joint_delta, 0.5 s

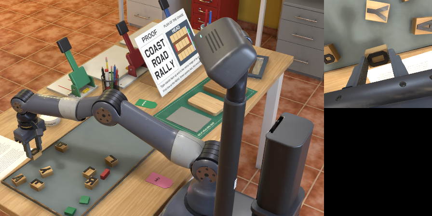R joints -13 74 21 0 86 -167, 719 156 74, 1 0 -100, 0 100 0, 41. Torso joints 445. Base. Camera -408 1000 1189, 45 -69 -57, -84 -55 0

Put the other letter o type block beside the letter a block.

R591336769501393528494 B500500500
